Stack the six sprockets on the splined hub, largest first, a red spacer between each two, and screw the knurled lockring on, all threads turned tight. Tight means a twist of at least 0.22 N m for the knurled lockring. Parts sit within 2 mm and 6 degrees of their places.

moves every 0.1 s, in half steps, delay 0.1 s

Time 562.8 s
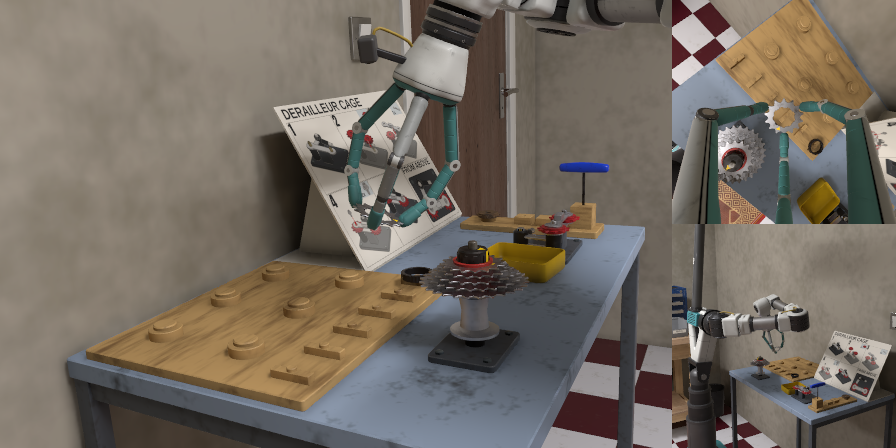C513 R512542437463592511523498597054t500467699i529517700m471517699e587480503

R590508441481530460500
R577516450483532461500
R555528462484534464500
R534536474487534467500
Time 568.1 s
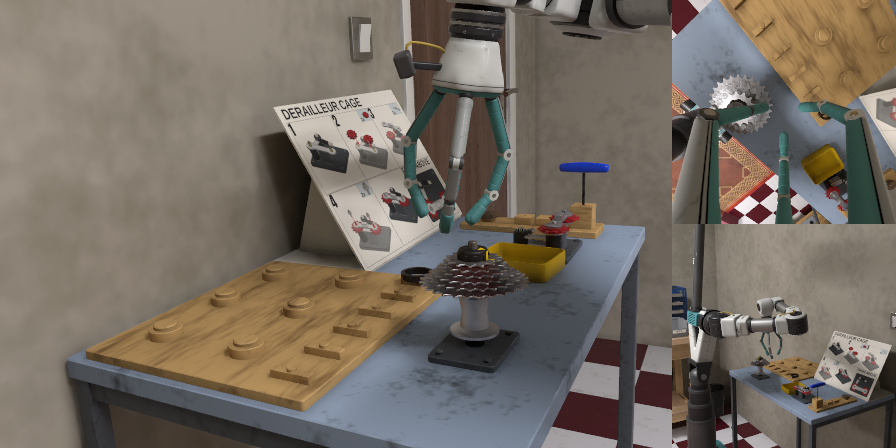C513 R530546445482598508516495599052t500468699i528516699m472516699e598482506

R479544610511452496500
R479550605505454489500
R480556599503454484500
R481558584499456479500
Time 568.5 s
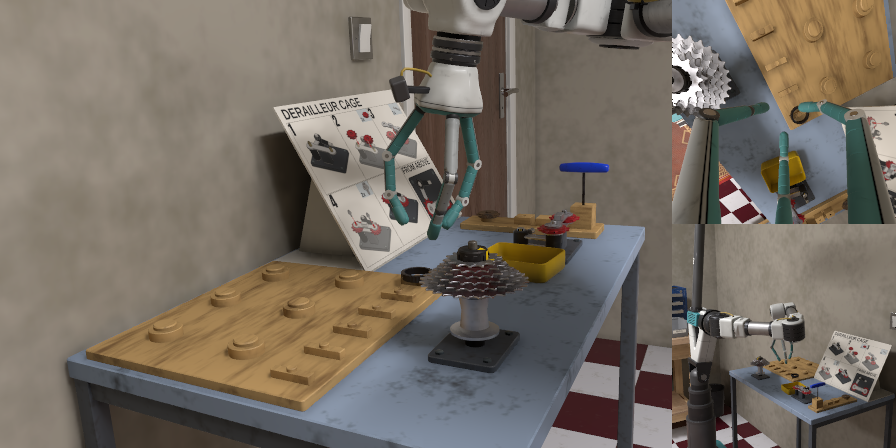C513 R526552463483598508490491599052t500468699i528516699m472516699e611487508

R483558569497456479500
R487554547495456478500
R490550531496456480500e470514499
R494540517497462483500
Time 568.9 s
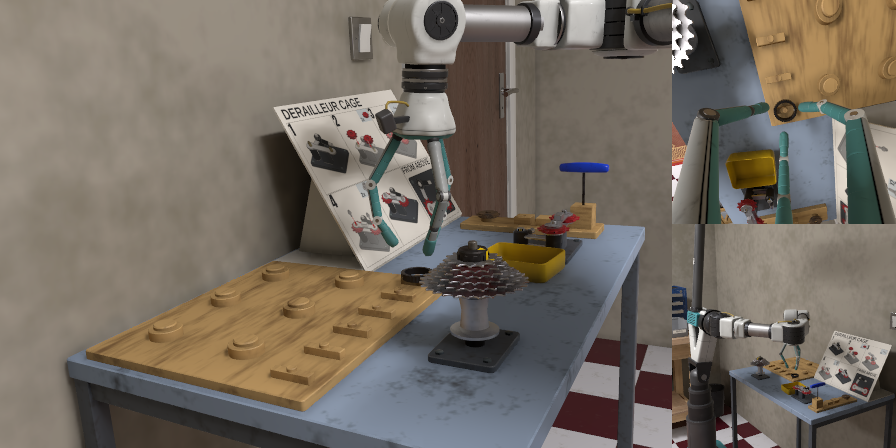C513 R524561474493600502466496594052t500468699i528516699m472516699e612491508

R497530507497472488500
R500518500499482493500
R501510498499492497500
hold
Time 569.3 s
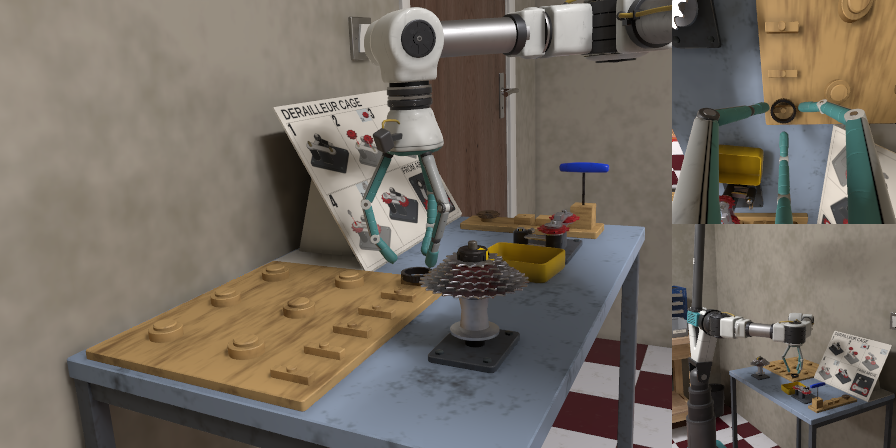C513 R524566475500600500452500588052t500468699i528516699m472516699e608492507

hold
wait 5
R501508494
R501518494
R501526494
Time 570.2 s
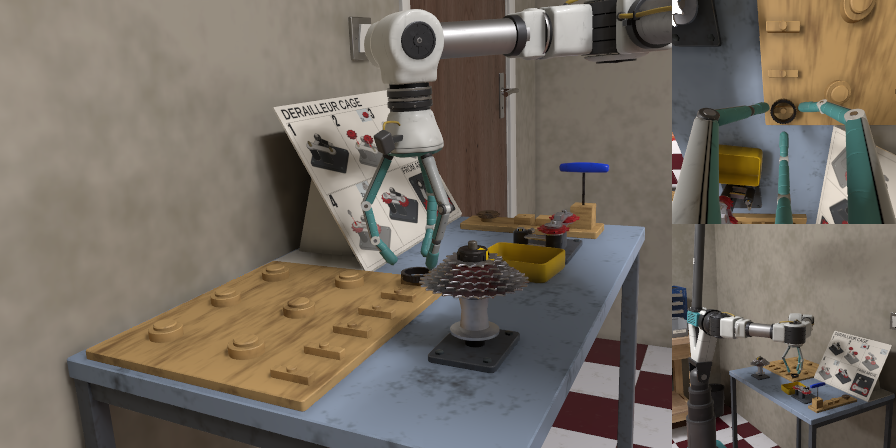C513 R524567475500600500451500587052t500468699i528516699m472516699e608492507

R502528496
R502524496
R502518496
hold
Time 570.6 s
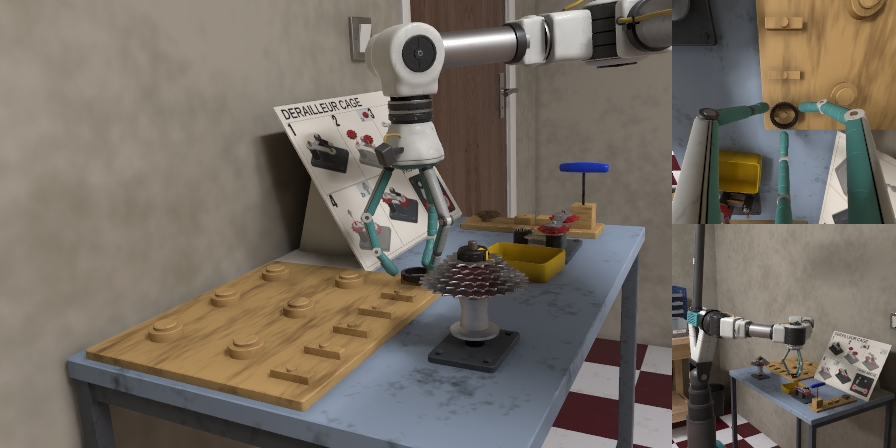C513 R524571475500600500451500587052t500468699i528516699m472516699e608494507

hold
hold
Rt500503500i498499500m502499500
Rt500505500i496498500m504497500
hold
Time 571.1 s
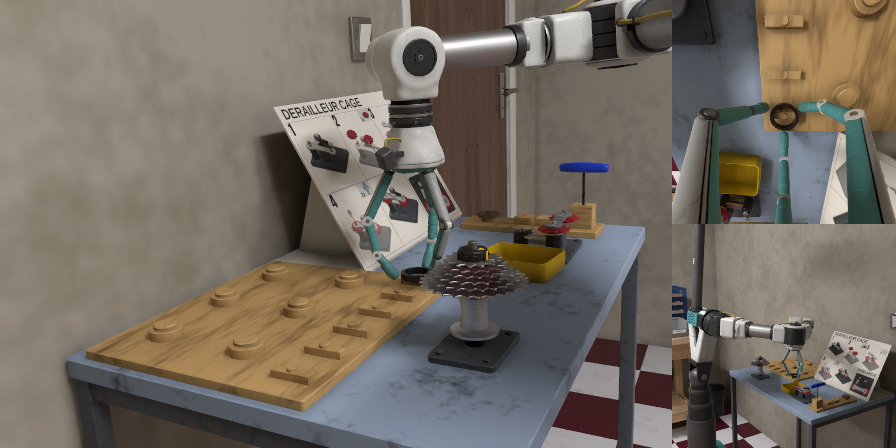C513 R524572475500600500451500587052t500468699i528516699m472516699e608494507

Rt500505500i496498500m504498500
Rt500505500i496498500m504498500
Rt500501500i499499500m502499500
Rt500504499i493496498m507495498
R501502498t500508497i488493496m513492496
Rt500511497i486492496m515491496
Rm514492496
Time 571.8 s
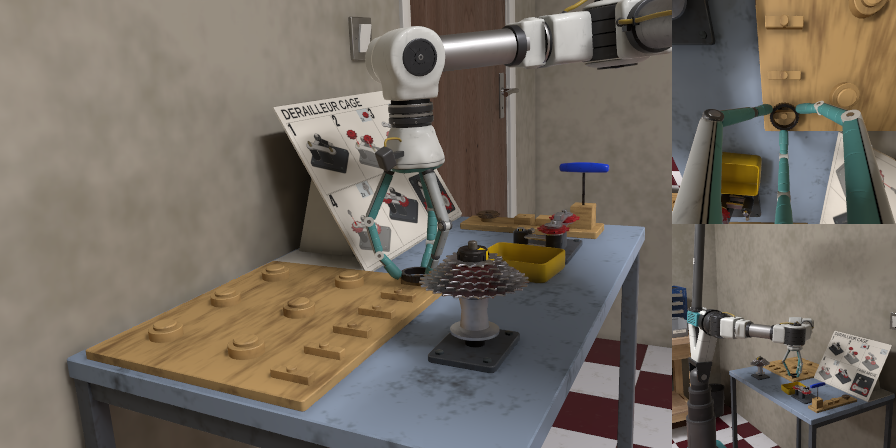C513 R524572475500600500451500587042t500474699i524514699m476513699e608494507

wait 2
R502490496
R503478495501498503500
R503460488506486507500
R506446478507472512500
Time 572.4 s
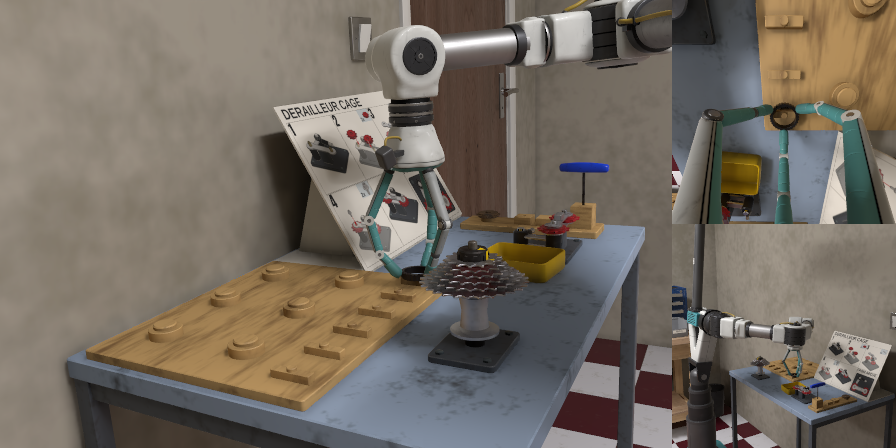C513 R524571475500600500451500587041t500474699i524514699m477513699e608494507

R512436461510462516500
R516430443511456519500
R518428424514454518500
R521430413515454516500
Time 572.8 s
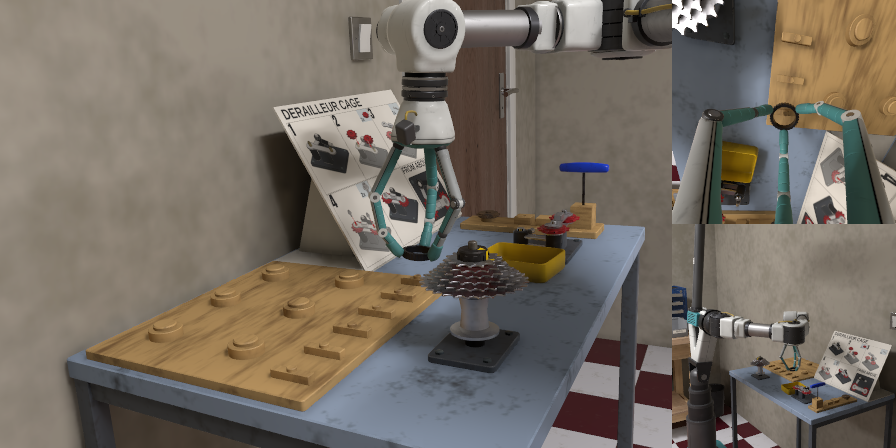C513 R525563472493600503440493579041t500474699i524514699m477513699e612491508

R521434404516454514500e482472500
R523440400514454509500e464468496
R522446397512452503500
R521450395510452498500
